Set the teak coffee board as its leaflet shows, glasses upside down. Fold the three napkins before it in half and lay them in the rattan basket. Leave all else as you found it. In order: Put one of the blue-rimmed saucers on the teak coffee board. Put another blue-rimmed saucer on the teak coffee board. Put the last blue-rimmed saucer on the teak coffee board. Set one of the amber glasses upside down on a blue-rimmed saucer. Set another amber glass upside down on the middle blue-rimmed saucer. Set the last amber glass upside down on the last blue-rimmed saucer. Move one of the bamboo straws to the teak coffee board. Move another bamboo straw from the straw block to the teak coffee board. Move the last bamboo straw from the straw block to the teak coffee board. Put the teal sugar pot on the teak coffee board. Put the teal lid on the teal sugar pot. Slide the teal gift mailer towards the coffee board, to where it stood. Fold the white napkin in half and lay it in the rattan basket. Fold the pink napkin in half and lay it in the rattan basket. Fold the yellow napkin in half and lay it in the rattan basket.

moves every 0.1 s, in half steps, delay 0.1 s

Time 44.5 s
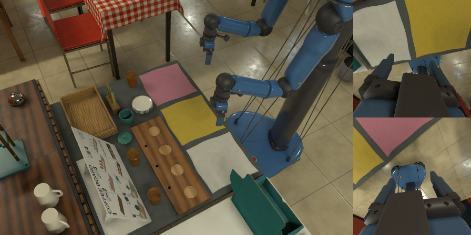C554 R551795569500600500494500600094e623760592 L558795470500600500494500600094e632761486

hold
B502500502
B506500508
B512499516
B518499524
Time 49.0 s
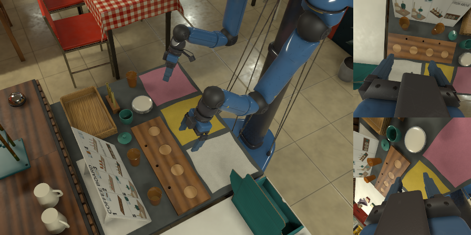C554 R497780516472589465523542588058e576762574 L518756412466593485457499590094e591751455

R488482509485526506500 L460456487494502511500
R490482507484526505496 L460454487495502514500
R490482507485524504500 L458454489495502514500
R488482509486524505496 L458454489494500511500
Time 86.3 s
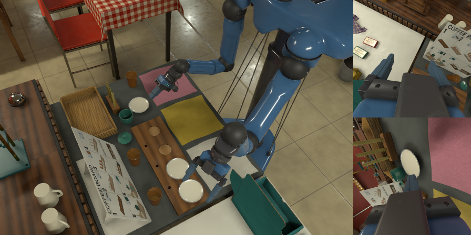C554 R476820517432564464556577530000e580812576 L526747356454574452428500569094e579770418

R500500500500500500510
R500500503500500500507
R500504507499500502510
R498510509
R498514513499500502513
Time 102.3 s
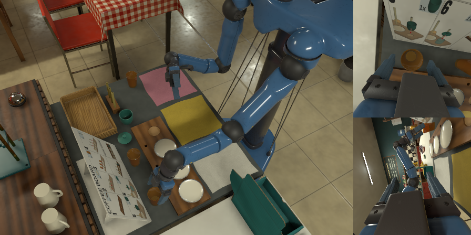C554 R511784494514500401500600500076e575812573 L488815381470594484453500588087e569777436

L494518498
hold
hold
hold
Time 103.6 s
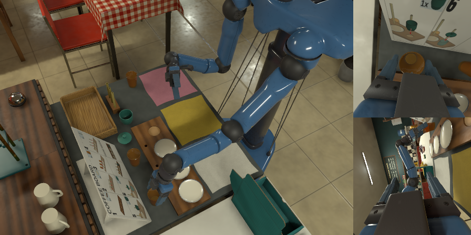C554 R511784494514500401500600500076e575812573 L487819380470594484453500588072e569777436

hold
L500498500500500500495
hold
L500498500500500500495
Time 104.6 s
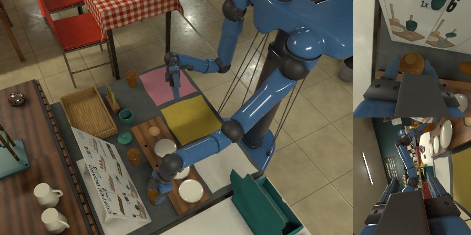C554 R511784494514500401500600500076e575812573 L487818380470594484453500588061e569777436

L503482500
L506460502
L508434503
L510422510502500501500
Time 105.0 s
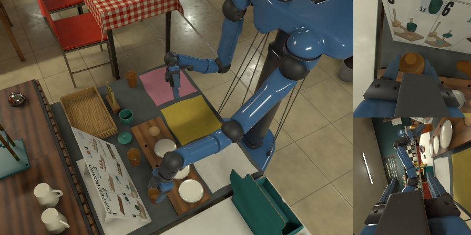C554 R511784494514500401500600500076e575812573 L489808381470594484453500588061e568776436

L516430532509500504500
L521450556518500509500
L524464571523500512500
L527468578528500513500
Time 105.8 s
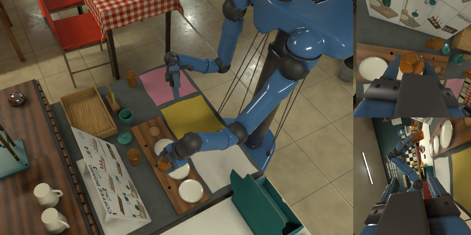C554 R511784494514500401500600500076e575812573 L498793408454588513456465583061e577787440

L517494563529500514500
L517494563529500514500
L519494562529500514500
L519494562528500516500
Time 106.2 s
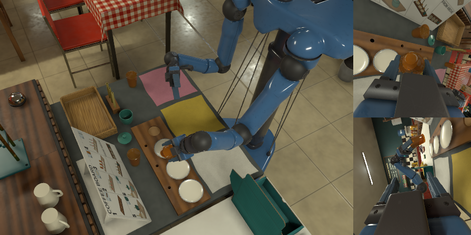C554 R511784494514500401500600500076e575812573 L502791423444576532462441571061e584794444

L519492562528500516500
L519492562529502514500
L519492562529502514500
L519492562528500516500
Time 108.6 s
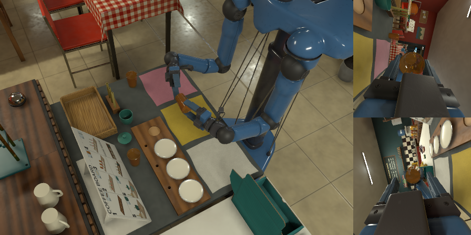C554 R511783494514500401500600500076e575812573 L519784475426500567500400500061e625812477

R515500474
R520500467
R522500464500498500497
R522500464
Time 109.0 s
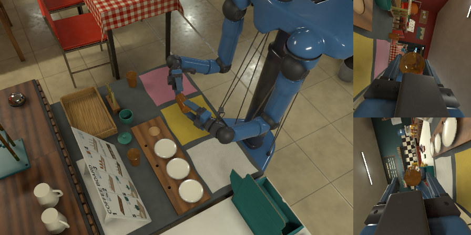C554 R516784486515500401500600500070e576812573 L519784475426500567500400500061e625812477

R516500472
R512500481
R506500489
hold
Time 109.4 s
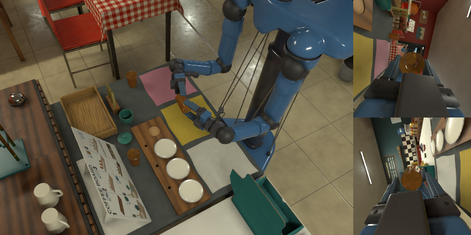C554 R518784482515500401500600500070e576812573 L519784475426500567500400500061e625812477

hold
hold
R500498500500500500495
hold
R502500501
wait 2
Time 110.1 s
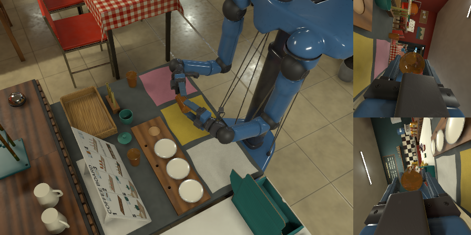C554 R518784482515500401500600500065e576812574 L519784475426500567500400500061e625812477

R500498500500500500495
hold
R500500500500500500495
hold
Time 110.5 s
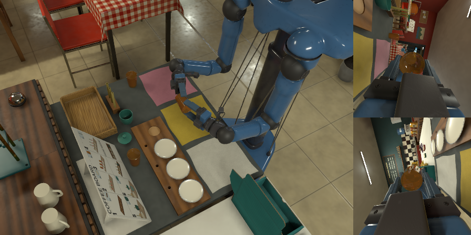C554 R518784482515500401500600500055e576812573 L519784475426500567500400500061e625812477

R500500500500500500495
hold
R500498500500500500495
hold
hold
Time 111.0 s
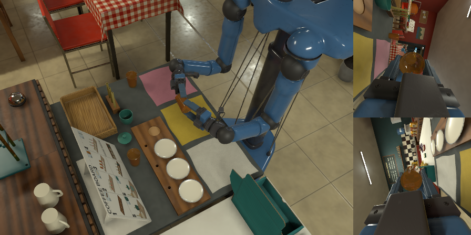C554 R518784482515500401500600500052e576812573 L519784475426500567500400500061e625812477

hold
hold
hold
hold
L500500500500500500517
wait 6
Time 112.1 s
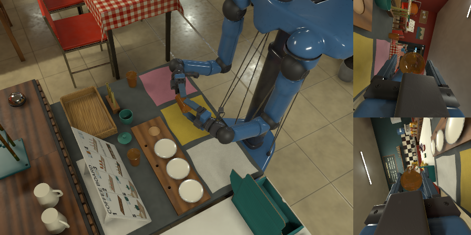C554 R518784482515500401500600500052e576812573 L519784475426500567500400500078e625812477

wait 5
L512498481
L521498463
L524500455
L523500460
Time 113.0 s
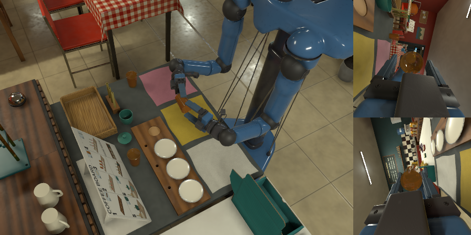C554 R518784482515500401500600500052e576812573 L522784470426500567500400500078e624812476

L514500475
hold
hold
hold
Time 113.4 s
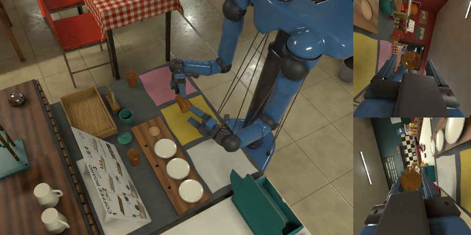C554 R518784482515500401500600500052e576812573 L525784465426500567500400500078e624812476

R494502498506500502500 L504498498
R488504496512500507500 L509498494
R480506493519500512500 L513498492
R474508491525502514500 L516498492
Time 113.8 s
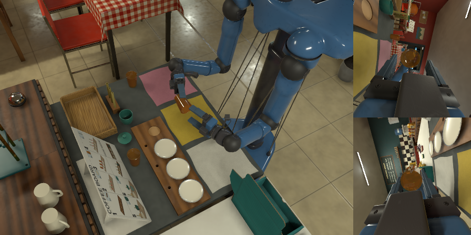C554 R516785481514507401496600507052e572812571 L526784464426500567500400500078e624812476

R472510491528502513500 L516498492
R472510491528500513500 L517498490
R478510483526500515500 L519498492
R485514476526500515500 L519498492
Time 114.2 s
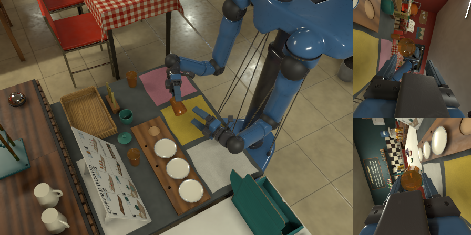C554 R509787478512531406485594529052e562811566 L530783462426500567500400500078e625812477

R490516473526500515500 L517498490
R492514471526500515500 L516498492
R493514470526500515500 L516496492
R492516471528500513500 L517496490
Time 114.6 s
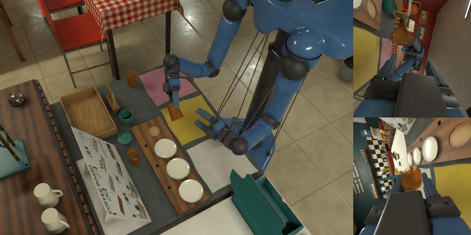C554 R507791472507551414474584548052e556808559 L534783460426500567500400500078e626812477

R492514471528500513500 L517498490
R492514471526500515500 L517500490
R490514473526500515500 L519498492
R490514473526500515500 L518498493500500500497
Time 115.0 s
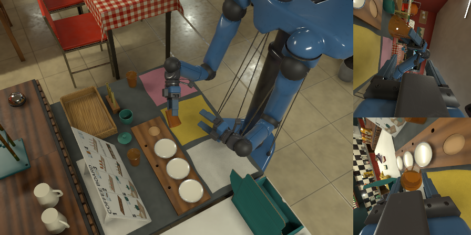C554 R505794466501566425467571562052e550805550 L537783458426500567500400500078e627812478

R490512473526500515500 L516498492
R490512473526500515500 L517498490
R490512473526500515500 L517498490
R490512473526500515500 L517498490
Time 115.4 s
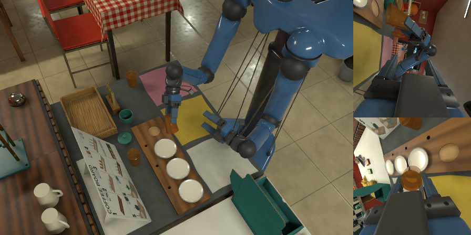C554 R503797460493580440460553575052e548801540 L541782456425500567500400500075e627812478

R489510474526500515500 L519496492
R489510474526502515500 L519496492
R490510473526502515500 L516498492
R490510473526500515500 L516498492
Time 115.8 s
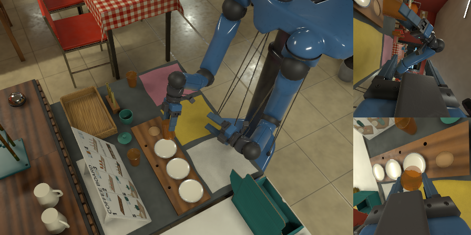C554 R500801453482590460455528585052e547795530 L545782454425500567500400500075e627812478

R491510476526500515500 L517498490
R491510476526500515500 L517498490
R492516474523500512500 L516498492
R493524472520500510500 L516498492500500497500
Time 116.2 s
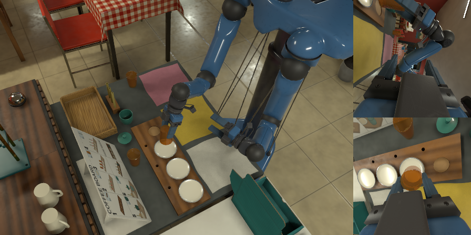C554 R498804447472594479453506588052e547789520 L549782452426500567500400500075e627812478

R497532478511500506500 L515498494
R499534484 L511498496500500500500
R500522493499500502500
R501506498
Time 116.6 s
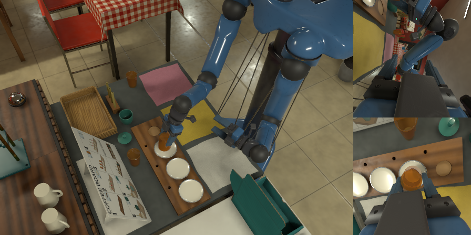C554 R497811443470594484453500588052e548788518 L551781451425501567499400500075e627812478

hold
hold
R502506501501500498500
R502514501
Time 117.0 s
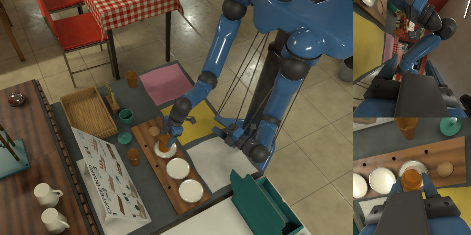C554 R498811443470594484453500588052e548788518 L551781451425501567499400500075e627812478

R503516502501500498500
R503514502
R503510502
hold
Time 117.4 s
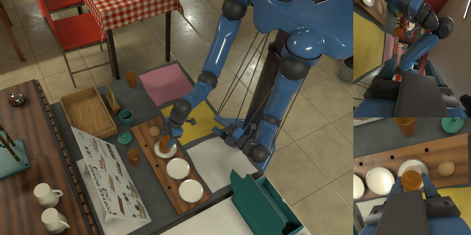C554 R498814444471594485453500588052e549789519 L551781451425501567499400500075e627812478

hold
R500498500
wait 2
R500500500
R500502500
R500504500
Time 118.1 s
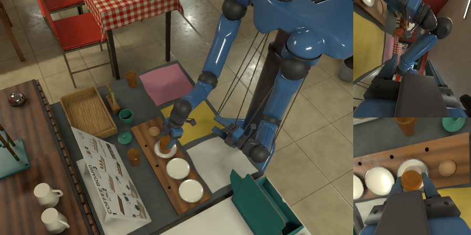C554 R498815444471594485453500588052e549789519 L551781451425501567499400500075e627812478

R502504501
R502504501
R500504500
R500506500
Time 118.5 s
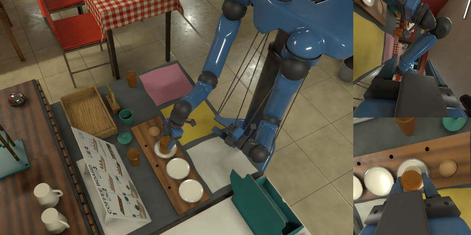C554 R498816444470594484453500588052e549789519 L551781451425501567499400500075e627812478

R500506500501500498500
R498500499500500500500
R500500500
hold
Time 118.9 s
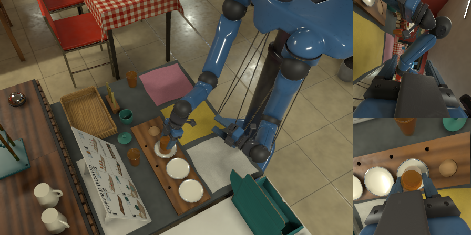C554 R498816444470594484453500588052e549789519 L551781451425501567499400500075e627812478

hold
hold
R500500500501500498500
R500500500501500498533
hold
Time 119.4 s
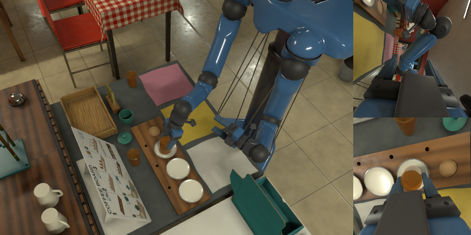C554 R498816444471594485453500588052e549789519 L551781451425501567499400500075e627812478

hold
hold
hold
hold
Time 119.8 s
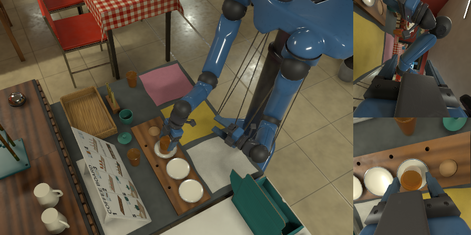C554 R498816444471594485453500588085e549789519 L551781451425501567499400500075e627812478

hold
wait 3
R502488501
R502472501
R500456500
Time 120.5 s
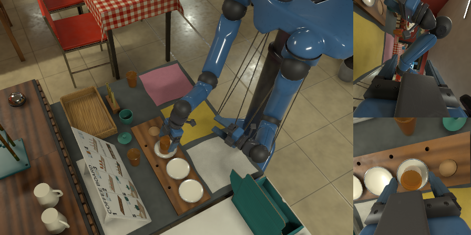C554 R498814444471594485453500588085e549788519 L551781451425501567499400500075e627812478

R497448500500498500500
R488454496499494502500
R474468491498490503500
R459482484496484505500
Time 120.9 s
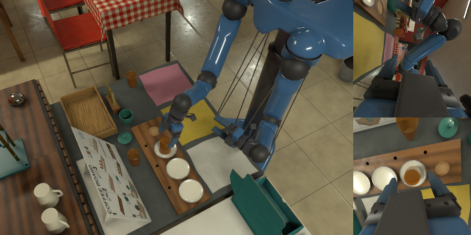C554 R495804443470594483449500586085e546785516 L551781451425501567499400500075e627812478

R448496479495480506500
R444502478494478508500
R444500478492478507500
R446500479492478507500
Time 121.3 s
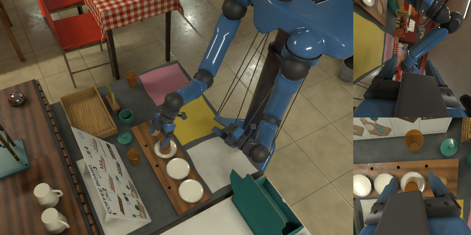C554 R484803438469592474436501577085e540781515 L551781451425501567499400500075e627812478

R444500478494478508500
R444500478494478508500
R447500477492478507500
R450508477492482507500
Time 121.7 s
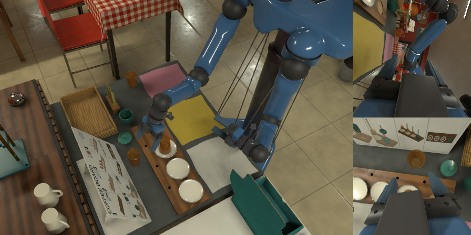C554 R473803433470589466425500567085e534776515 L551781451425501567499400500075e627812478

R455512476494486505500
R468516479498492503500
R482518484
R493510492499500502500
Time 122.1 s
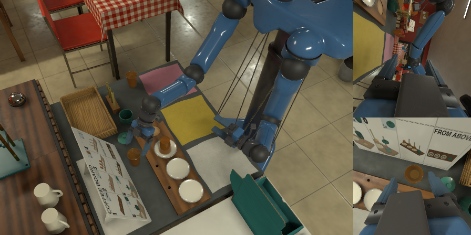C554 R464807428470587461420500560085e529771513 L551781451425501567499400500075e627812478

R498502499
hold
hold
R498508499
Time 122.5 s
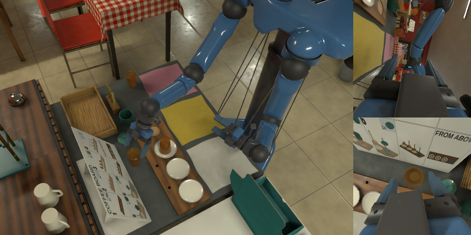C554 R463808428470587460420500560085e530771513 L551781451425501567499400500075e627812478

R497516498
R495522496
R494528495
R494530495
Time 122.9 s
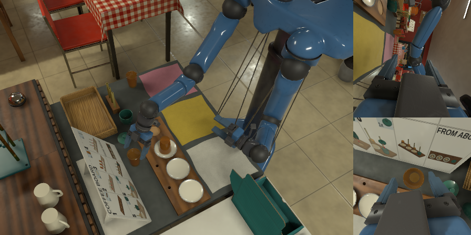C554 R462813427470587460420500560085e529770513 L551781451425501567499400500075e627812478

R494528495
R495524496498500499500
R497516498
R498508499
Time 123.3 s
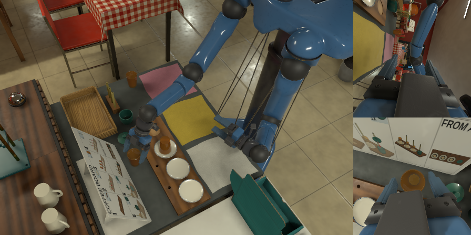C554 R461818426470587460420500560085e528769513 L551781451425501567499400500075e627812478

hold
hold
hold
R500500500500500500495
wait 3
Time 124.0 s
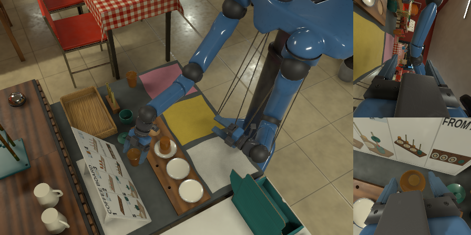C554 R461818426470587460420500560085e528769512 L551781451425501567499400500075e627812478

R502498501500500500495
hold
R500500500500500500495
hold
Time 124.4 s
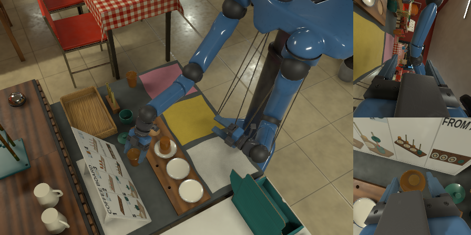C554 R461818426470587460420500560070e528769513 L551781451425501567499400500075e627812478

R500498500500500500495
hold
R500500500500500500495
hold
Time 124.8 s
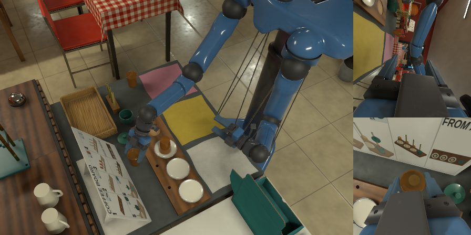C554 R461818426470587460420500560060e528769512 L551781451425501567499400500075e627812478

R502500501500500500495
hold
R500500500
hold
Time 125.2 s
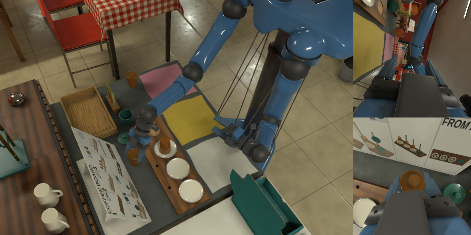C554 R461818426470587460420501560060e528769513 L551781451425501567499400500075e627812478

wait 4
R500502500
hold
hold
R500484503 L496500502
R504462505502500501500 L493500502
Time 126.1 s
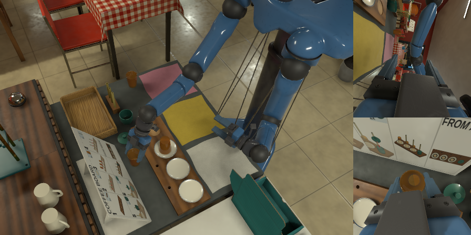C554 R461816426470587460420500560060e528769513 L551781451425501567499400500075e627812478

R505436506 L492500507500498500500
R508424513500502500500 L491500508500496500500
R513436535494506498500 L488500509
R521458558489508494500 L486500509500498500500
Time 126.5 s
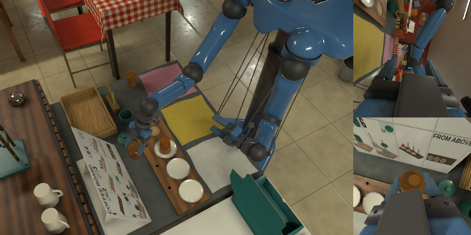C554 R463803430470586459421501561060e529773515 L549781452424500565499400500075e627812479

R526472572487510490500 L486502509500498500500
R526474575486512489500 L488500509500496500500
R525474576486512489500 L488500509
R528474576486512489500 L488500509500498500500
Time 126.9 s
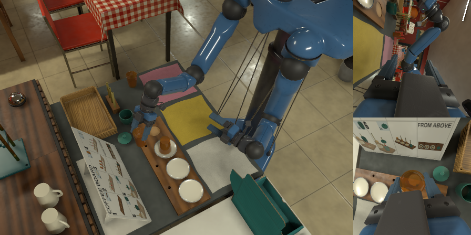C554 R469797447472584453427514567060e533786526 L546782454423501564499400500075e628812480

R528474576484512491500 L487502508500496500500
R526476572484510491500 L487502508
R528484549481508486500 L488500509499498502500
R532492527479506482500 L487500508499496502500
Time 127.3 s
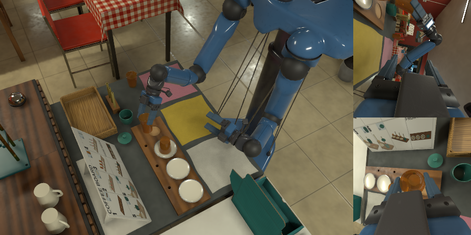C554 R475792461475579444434528570060e537794537 L543782456422500562500400500075e629812481

R532496517477504480500 L487500508
R534494515476502482500 L490500507500498500500
R532494517476504482500 L488502509500498500500
R532494517476504482500 L487502508500496500500
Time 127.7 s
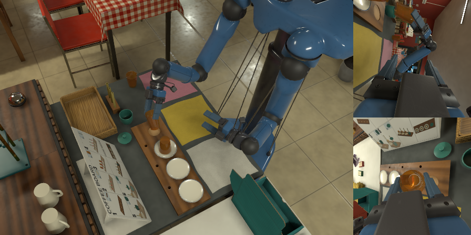C554 R483791465485570430443552564060e540800544 L539783458420500560500400500075e630812482

R532494517476504482500 L487500508
R532492517476504482500 L488500509500498500500
R532492517476502482500 L487502508
R532492517476502482505 L487502508500498500500
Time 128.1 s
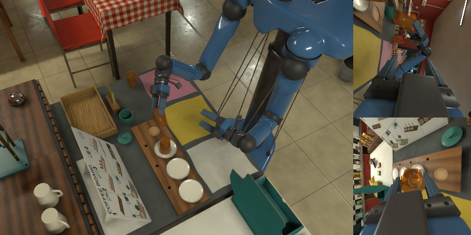C554 R491790469492557419453570554059e546804552 L536783460419500559500400500075e630812483

R531492519476504482500 L487500508500496500500
R531492519476504482500 L488500509500496500500
R531492519476504482500 L488500509
R531494519476504482500 L490500507500498500500
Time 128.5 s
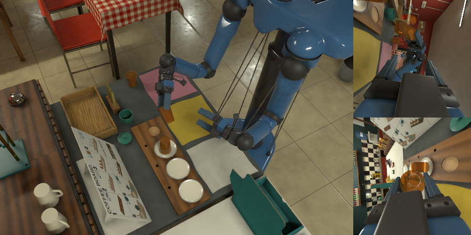C554 R497788473495545411464583543059e554808560 L534783461418500558500400500075e631812483

R531492519476504482500 L488500506500496500500
R531492519476502482500 L487500508
R531492519476502482500 L487500508500498500500
R528492519476504482500 L488502509500498500500
